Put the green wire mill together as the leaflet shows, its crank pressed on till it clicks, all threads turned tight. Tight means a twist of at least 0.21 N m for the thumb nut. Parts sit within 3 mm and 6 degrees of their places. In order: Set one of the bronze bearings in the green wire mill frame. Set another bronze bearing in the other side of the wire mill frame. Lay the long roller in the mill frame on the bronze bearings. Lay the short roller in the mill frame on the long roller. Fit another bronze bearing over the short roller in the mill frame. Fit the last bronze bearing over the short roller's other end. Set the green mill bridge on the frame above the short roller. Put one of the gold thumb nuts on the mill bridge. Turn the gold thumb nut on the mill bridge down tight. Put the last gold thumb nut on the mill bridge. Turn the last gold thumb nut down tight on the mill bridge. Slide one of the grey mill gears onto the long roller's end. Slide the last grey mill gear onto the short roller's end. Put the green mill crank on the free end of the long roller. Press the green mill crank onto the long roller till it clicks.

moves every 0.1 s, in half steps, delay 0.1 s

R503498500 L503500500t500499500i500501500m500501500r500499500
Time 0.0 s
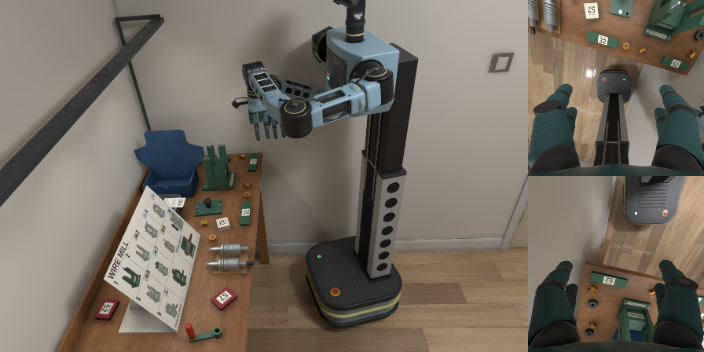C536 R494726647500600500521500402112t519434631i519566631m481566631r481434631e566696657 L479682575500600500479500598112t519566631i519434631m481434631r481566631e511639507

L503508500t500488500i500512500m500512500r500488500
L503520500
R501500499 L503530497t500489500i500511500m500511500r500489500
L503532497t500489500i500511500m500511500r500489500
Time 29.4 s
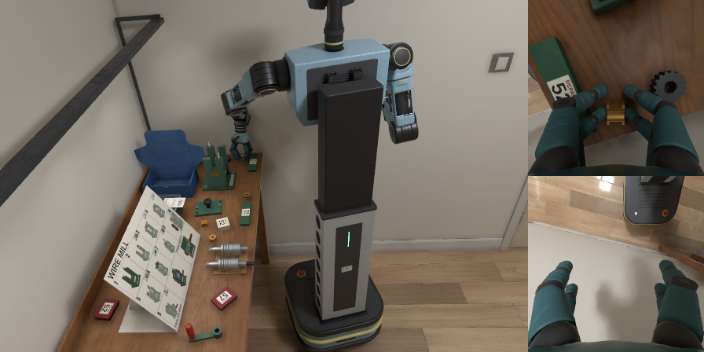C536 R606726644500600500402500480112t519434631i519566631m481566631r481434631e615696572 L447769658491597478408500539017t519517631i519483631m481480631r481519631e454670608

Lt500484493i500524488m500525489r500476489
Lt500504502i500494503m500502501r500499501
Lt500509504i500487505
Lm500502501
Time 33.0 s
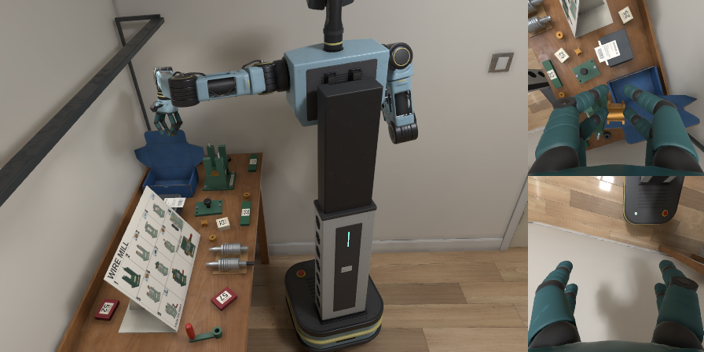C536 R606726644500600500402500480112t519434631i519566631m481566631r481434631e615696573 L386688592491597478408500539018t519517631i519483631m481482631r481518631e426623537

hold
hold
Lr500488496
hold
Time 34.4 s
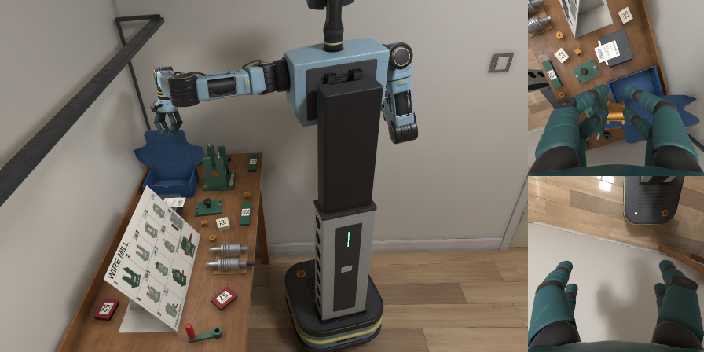C536 R606726644500600500402500481112t519434631i519566631m481566631r481434631e615696572 L387688593490597478408500540018t519517631i519483631m481482632r481518631e426622537

B494475467
B490461450
B488454441
Lm500515494 B488452439
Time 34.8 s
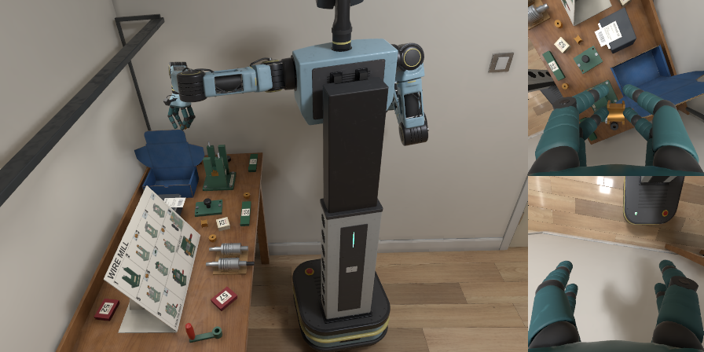C536 R625726637501600500400501491112t519434631i519566631m481566631r481434631e625696567 L402689609489597479413500549018t519517631i519483631m481482631r481518631e433622546

B489457444
Lr500485495 B492466456
L484508497 B495481475
hold
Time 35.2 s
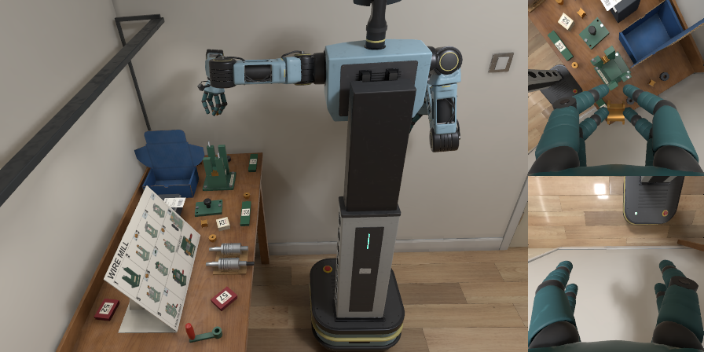C536 R656726624499600500400499506112t519434631i519566631m481566631r481434631e643696553 L431687628484597481421499561018t519517631i519483631m481482631r481518631e451623564

Lm500516494r500484494
hold
hold
Lr500483494
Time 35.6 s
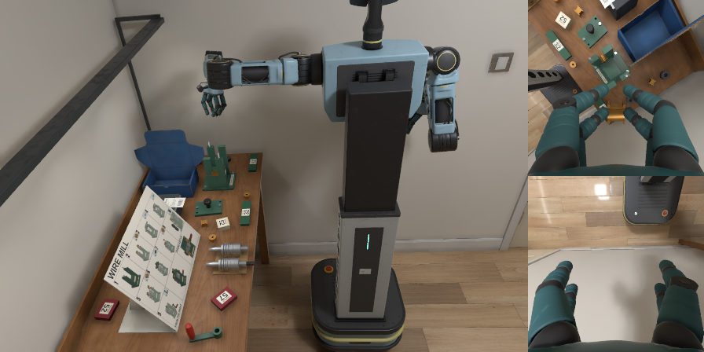C536 R653726623500600500400500506112t519434631i519566631m481566631r481434631e645696552 L428689629485597481421500561018t519517631i519483631m481483631r481518631e453623565

hold
hold
hold
Lr500483494
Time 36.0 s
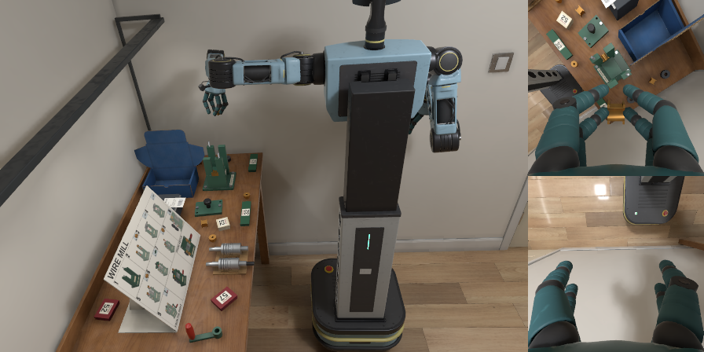C536 R655726623500600500400500506112t519434631i519566631m481566631r481434631e645696552 L430688629485597481421500561018t519517631i519483631m481483631r481518631e453622565

Lr500482494
hold
hold
Lm500517493r500482493
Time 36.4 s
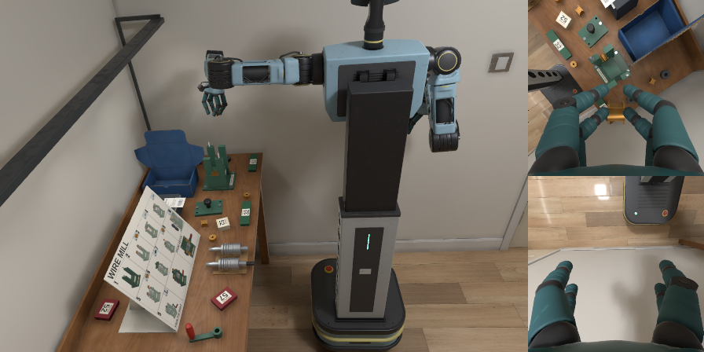C536 R655726623500600500400500506112t519434631i519566631m481566631r481434631e645696552 L429688629485597481421500561018t519517631i519483631m481482631r481518632e453623565

hold
hold
hold
Lr500481492
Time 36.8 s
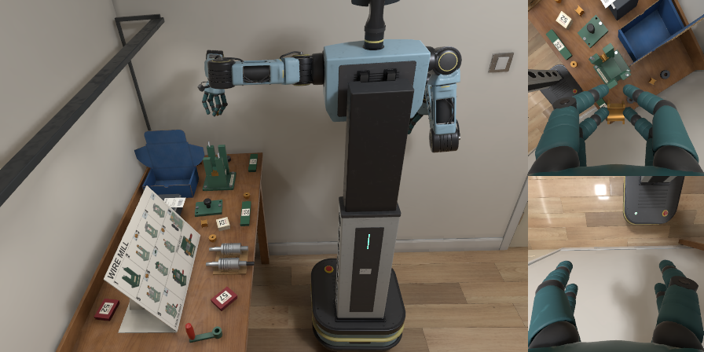C536 R655726623500600500400500506112t519434631i519566631m481566631r481434631e645696552 L429688629485597481421500561018t519517631i519483631m481482631r481518632e453623565

hold
L503498497500492500500
L500498497501474499500
L497498497501452499500m500518493r500481492
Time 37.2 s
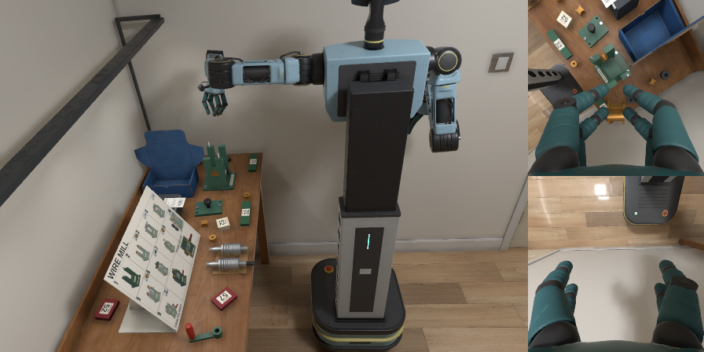C536 R655726623500600500400500506112t519434631i519566631m481566631r481434631e645696552 L429688628485597481420500560018t519517631i519483631m481482631r481518631e453623565

L497498497503430497500
L496500496503416497500
L498506496501410499500
L498516496499408499500
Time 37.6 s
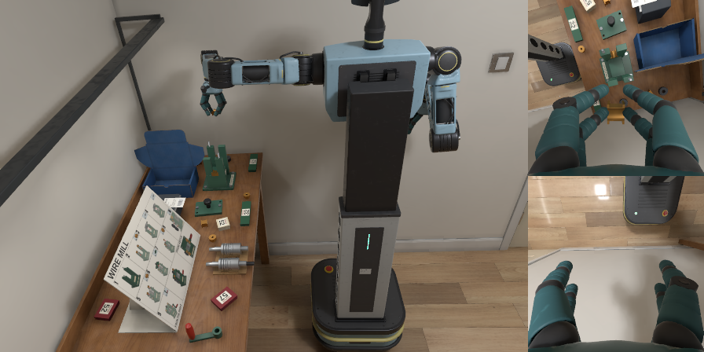C536 R655726623500600500400500506112t519434631i519566631m481566631r481434631e645696552 L428689628496597478403501524018t519517631i519483631m481482631r481518631e452623567

L498528496496408499500r500480492
L499538499494408497500m500519493
L499546499490408499500r500480491
L499550499487408499500m500519492
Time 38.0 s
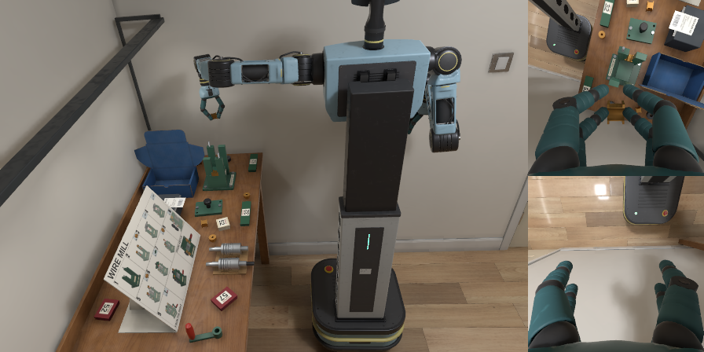C536 R655726623500600500400500506112t519434631i519566631m481566631r481434631e645696552 L428694628509597477405502470018t519517631i519483631m481482631r481518631e452624571

L500552497484408499500
L500554497482410500500
L501554499479410500500m500520492
L500554497475412501500
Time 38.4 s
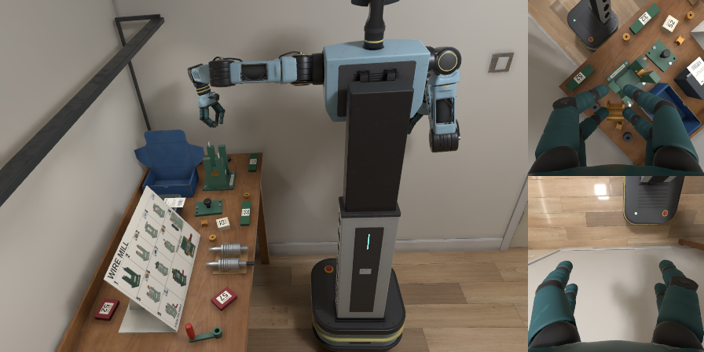C536 R655726623500600500400500506112t519434631i519566631m481566631r481434631e645696552 L428704628525594476438496422018t519517631i519483631m481482631r481517631e452628579

L500554497472412502500
L500554497472418502500
L500552497476432500500m500521491
L501550499483450501500
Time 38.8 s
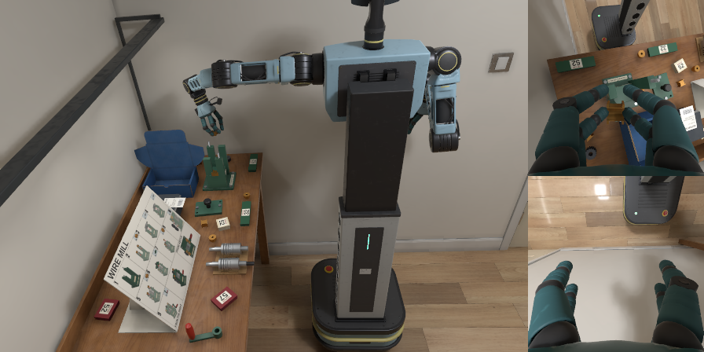C536 R655726623500600500400500506112t519434631i519566631m481566631r481434631e645696552 L428713628535590475477483404018t519517631i519483631m481482631r481517631e452632585

L501546499
L503538497496488502500
hold
Lr500480491
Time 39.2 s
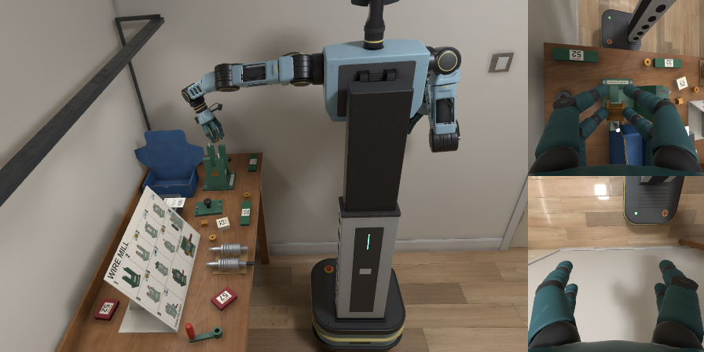C536 R655726623500600500400500506112t519434631i519566631m481566631r481434631e645696551 L428720628540589476493477403018t519517631i519483631m481482631r481517631e454637591

L501500499
Lm500522490
hold
hold
L501504499501500496500
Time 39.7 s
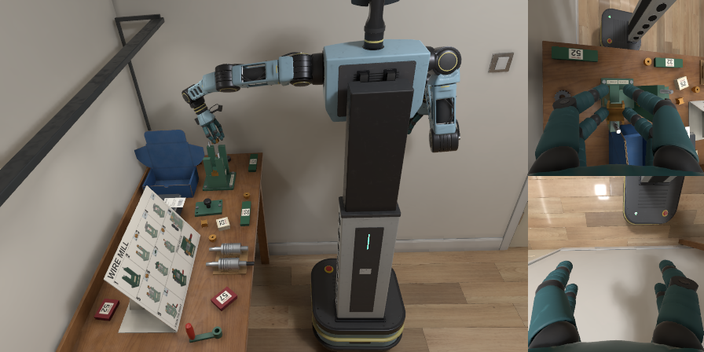C536 R655726623500600500400500506112t519434631i519566631m481566631r481434631e645696551 L428721628539589476493477403018t519517631i519483631m481482631r481517631e454638591

L500510497501498493500m500522490
L500514497r500479491
L503512497501500496500
L503510497
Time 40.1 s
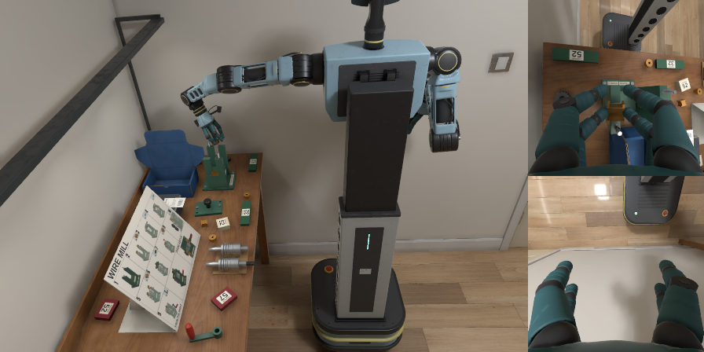C536 R655726623500600500400500506112t519434631i519566631m481566631r481434631e645696552 L428723628543587477493478403018t519517631i519483631m481482631r481517631e455641594

L503508497m500523490
L500504497
L497502495501500501500
L497500492504500504500
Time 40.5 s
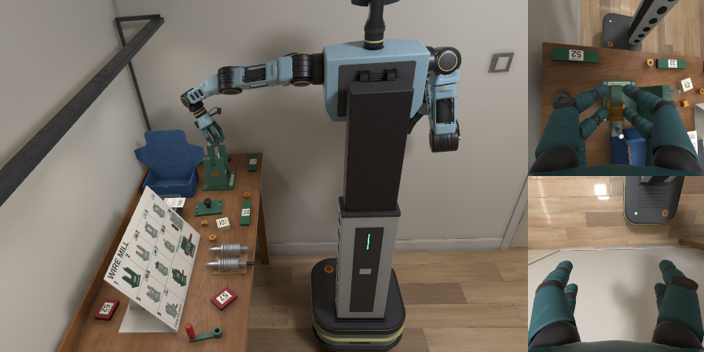C536 R655726623500600500400500506112t519434631i519566631m481566631r481434631e645696551 L428725628543587477493478403018t519517631i519483631m481482631r481517631e455642595

L498500490510500509500
L502502489519500515500
L506502487527500518500r500478491
L508504488528498520500
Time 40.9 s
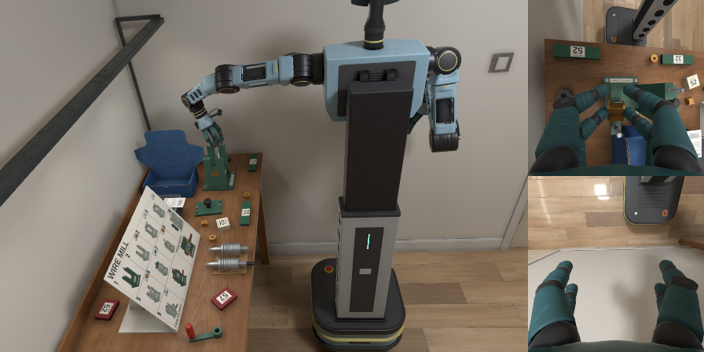C536 R655726623500600500400500506112t519434631i519566631m481566631r481434631e645696551 L427725627538591483493484401018t519517631i519483631m481482631r481517631e454638590

L508504491527498518500
L508506494522498514500
Re499500501 L507506495m500524490e498484469
L505504497509500505500m500524489
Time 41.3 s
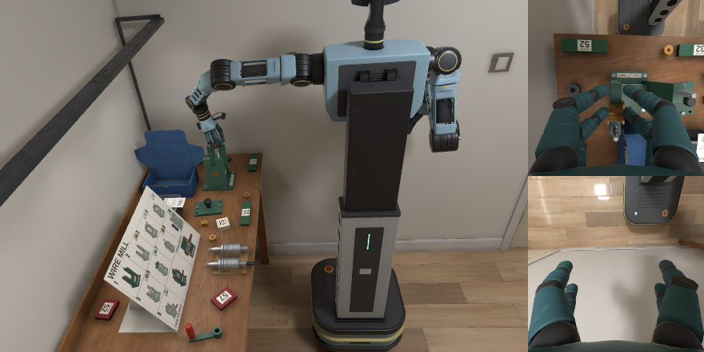C536 R655726623500600500400500506112t519434631i519566631m481566631r481434631e645696552 L428727626529596497495498400018t519517631i519483631m481482631r481518631e452630580

hold
Lr500478490
hold
hold
L504506498499500513500r500477490
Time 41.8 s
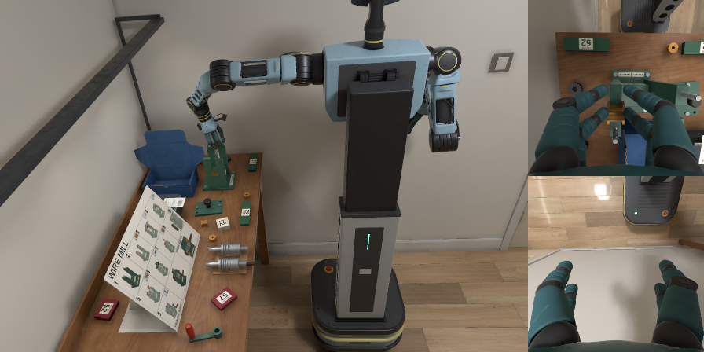C536 R655726623500600500400500506112t519434631i519566631m481566631r481434631e645696552 L428727626528596499495501400018t519517631i519483631m481483631r481518631e452629578

L505516497499500528500
L508522497499500540500
L510526498502500542500t500506500i500494501m500519491r500483492
L510536498503500532500t500510500i500491500m500514492r500488493
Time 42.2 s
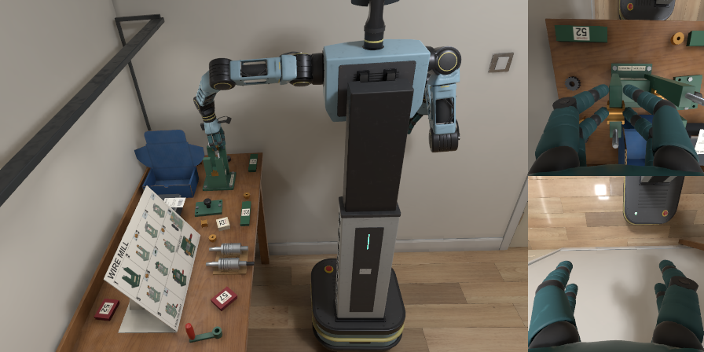C536 R655726623500600500400500506112t519434631i519566631m481566631r481434631e645696552 L429730626513599498495499400018t519517631i519483631m481482631r481517631e452628576

L507546498503500521500m500512493r500490493
L504556498m500511494r500491494
L503560497i500497500m500509495r500492495
L503558497m500508496r500494497
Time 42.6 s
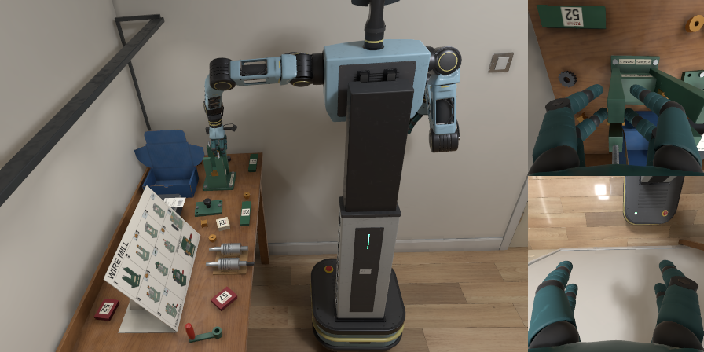C536 R655726623500600500400500506112t519434631i519566631m481566631r481434631e645696552 L429738626500600500495500400036t519526631i519475631m481482629r481519629e452628577

L503550497m500506497r500495498
L503538497m500505498r500496499
L503528497m500503499r500497499
Lm500502499r500499500
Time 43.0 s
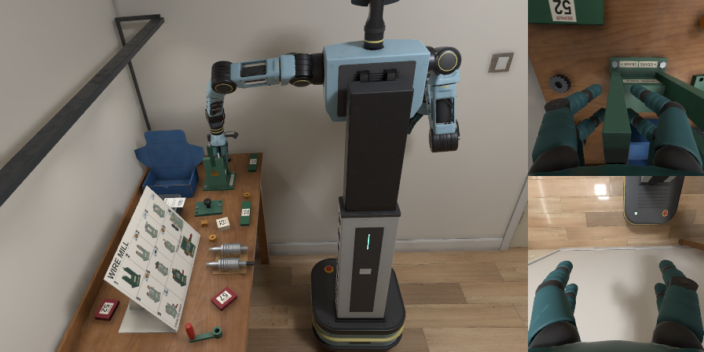C536 R655726623500600500400500506112t519434631i519566631m481566631r481434631e645696552 L429747626500600499495499400037t519527631i519474631m481482629r481519628e452633582

Lm500501500r500500501
Lm500499501r500502501
Lm500498501r500503501
Lm500497501r500504501
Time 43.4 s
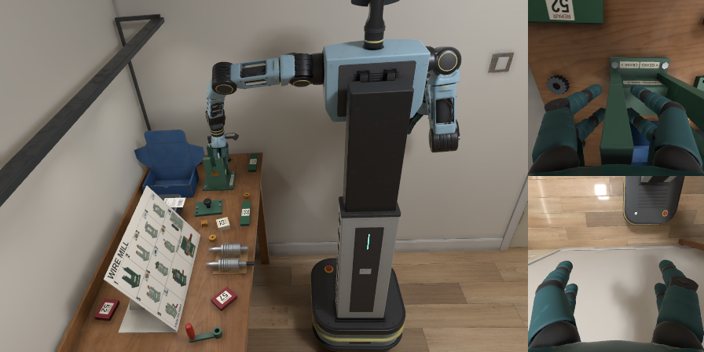C536 R655726623500600500400500506112t519434631i519566631m481566631r481434631e645696552 L429749626500600500495500400037t519527631i519474631m481480629r481520629e452634583

Lm500495502r500505502
Lm500494502
L501500499r500503501
Lr500502500
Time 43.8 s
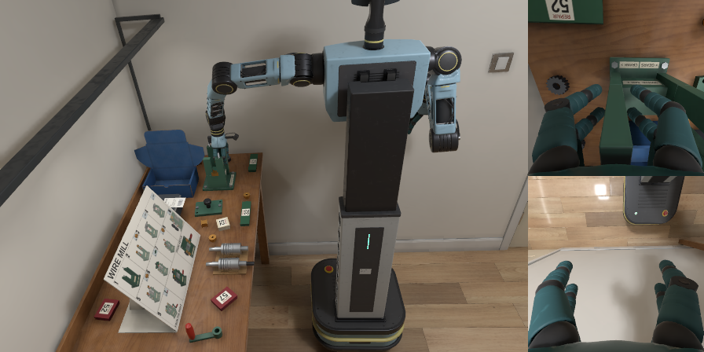C536 R655726623500600500400500506112t519434631i519566631m481566631r481434631e645696552 L429748626500600500495500400037t519527631i519474631m481475631r481525631e452634583

hold
hold
L501474499
L501448499
L501414499
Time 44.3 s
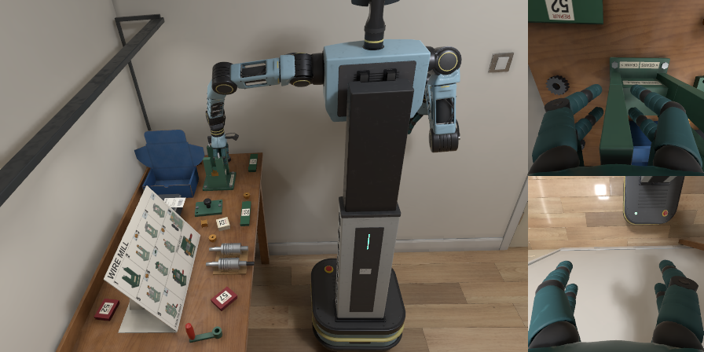C536 R655726623500600500400500506112t519434631i519566631m481566631r481434631e645696552 L429748626500600500495500400037t519527631i519474631m481474631r481526631e452634583

L503392497
L503376497e503442433
L503370497e507448432
L503366500
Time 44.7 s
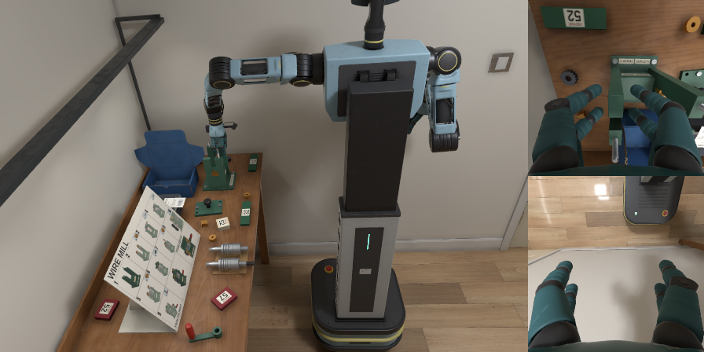C536 R655726623500600500400500506112t519434631i519566631m481566631r481434631e645696552 L429732626500600500495500400037t519527631i519474631m481474631r481526631e452625574

L511370499500506500500
L543388506499522499500
L579414511499542499500
L611442516499558499500
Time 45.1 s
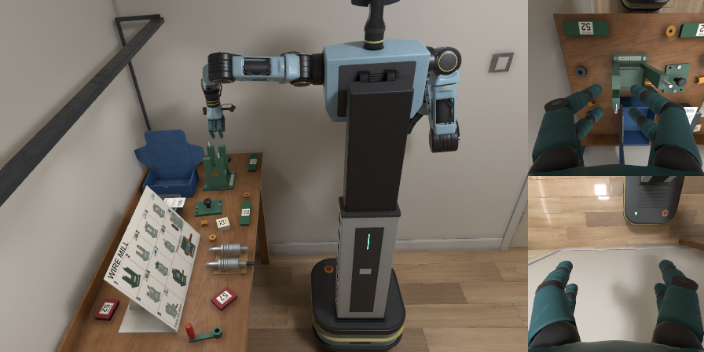C536 R655726623500600500400500506112t519434631i519566631m481566631r481434631e645696552 L431711626499600500491500400037t519527631i519474631m481474631r481526631e454617564

L630460520500568500500e505492486
L640468520500572497500
L643472520500574497500
L643474520500574497500
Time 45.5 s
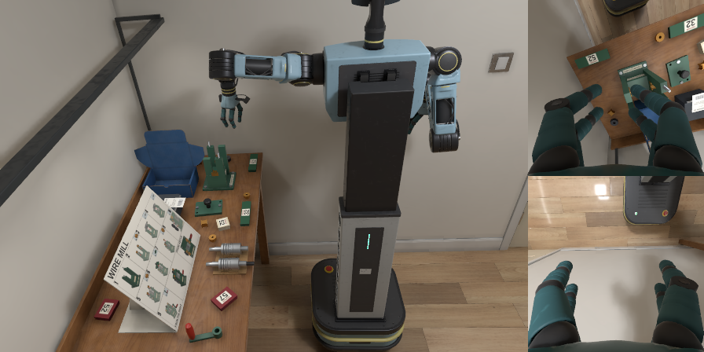C536 R655726623500600500400500506112t519434631i519566631m481566631r481434631e645696552 L450702629499600500457499410037t519527631i519474631m481474631r481526631e455614561

L643474520500574497500
L643474520499574499500
L643474520499574499500
L643474520500574497500
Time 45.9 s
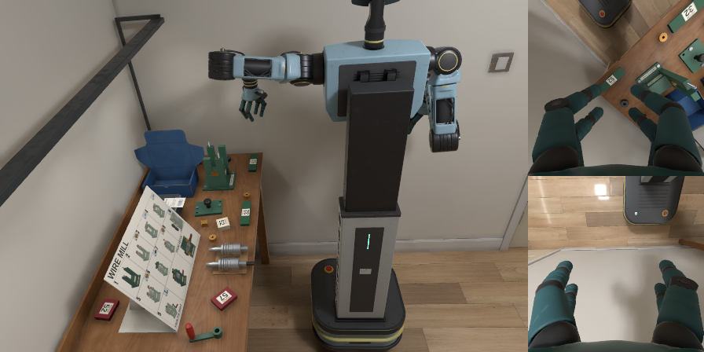C536 R655726623500600500400500506112t519434631i519566631m481566631r481434631e645696552 L474698633499600500424499435037t519527631i519474631m481474631r481526631e454616565

L643474520500574497500
L641472519501574499500
L641472519501574499500
L637474518501570499500
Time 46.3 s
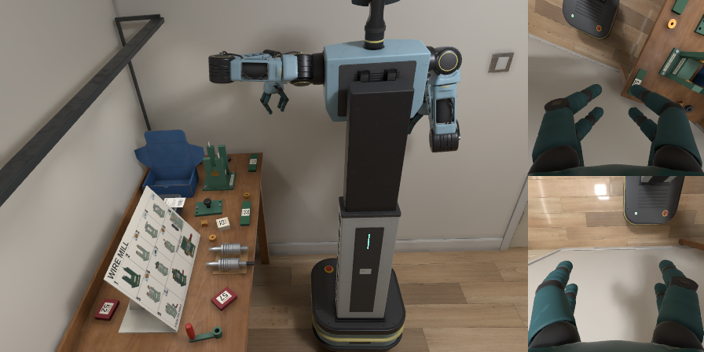C536 R655726623500600500400500506112t519434631i519566631m481566631r481434631e645696552 L497694637499600500404499473037t519527631i519474631m481474631r481526631e452624578

L629476518500566497500
L606480514499554499500e533558607
L580484510500540500500e533542583
L546490503500524500500
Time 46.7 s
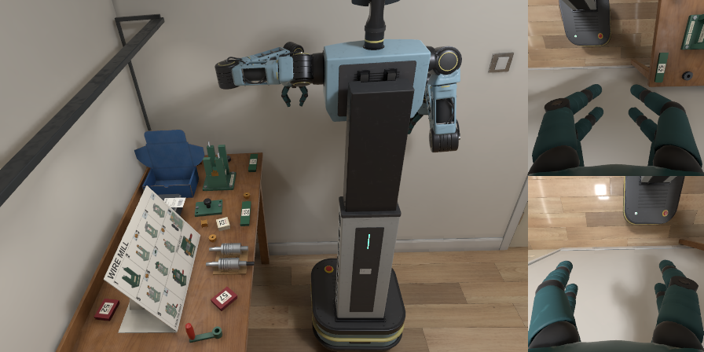C536 R655726623500600500400500506112t519434631i519566631m481566631r481434631e645696551 L519689640500600500401500512037t519527631i519474631m481474631r481526631e456637598

hold
L505498497
hold
hold
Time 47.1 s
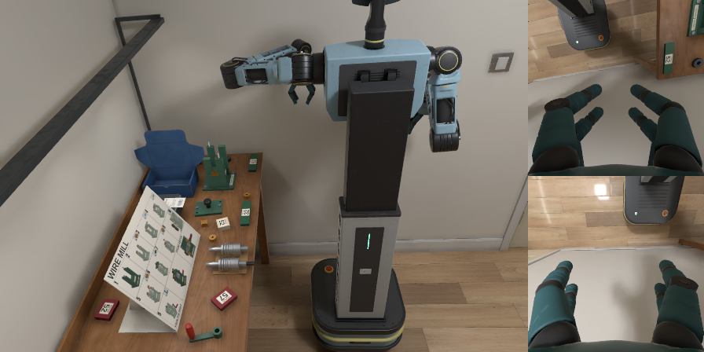C536 R655726623500600500400500506112t519434631i519566631m481566631r481434631e645696551 L524688641499600500403499523037t519527631i519474631m481474631r481526631e458639604

hold
hold
hold
L500500497
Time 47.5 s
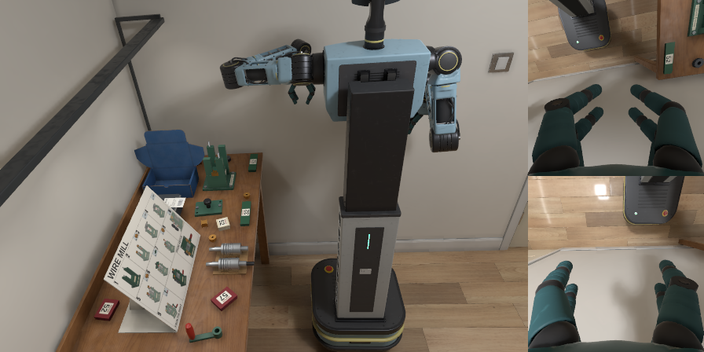C536 R655726623500600500400500506112t519434631i519566631m481566631r481434631e645696551 L525688641500600500403500522037t519527631i519474631m481474631r481526631e458639604

hold
hold
B500501501
B500503505
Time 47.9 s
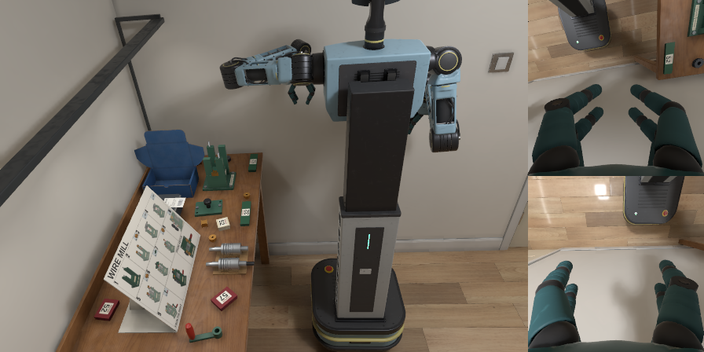C536 R655726623500600500400500506112t519434631i519566631m481566631r481434631e645696551 L524688641500600500403500522037t519527631i519474631m481474631r481526631e458639604

L500500497 B499506512
B499509518
B498512524
B498515530
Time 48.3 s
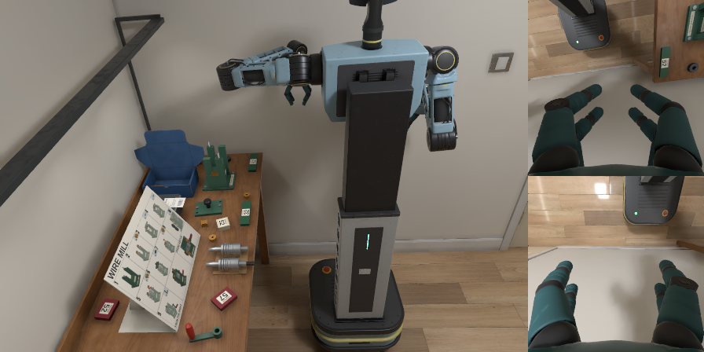C536 R650726626500600500400500502112t519434631i519566631m481566631r481434631e643696553 L519688639499600500402500519037t519527631i519474631m481474631r481526631e455639600

B498518537
B497521542
B496523547
B496526553
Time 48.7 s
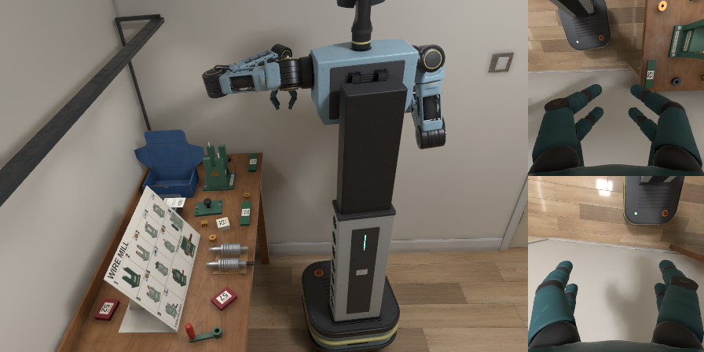C536 R631726634500600500401500489112t519434631i519566631m481566631r481434631e632696561 L499689629500600499400500506037t519527631i519474631m481474631r481526631e440639581

B496528558
B495531563
B495533567
B494535571
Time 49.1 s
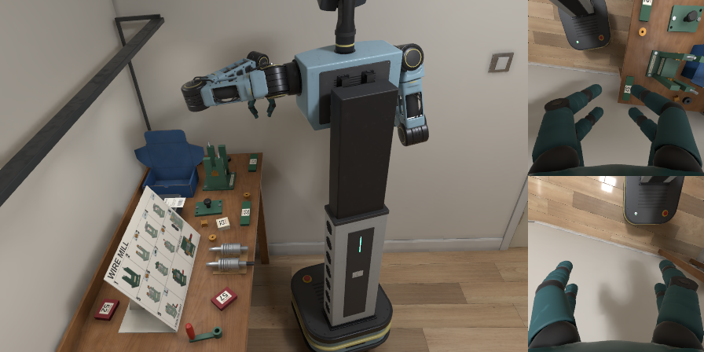C536 R603726640500600500404500472112t519434631i519566631m481566631r481434631e618696569 L475689612500600499401500488037t519527631i519474631m481474631r481526631e425639555

B494536574
B493538578
B493540581
B493541583
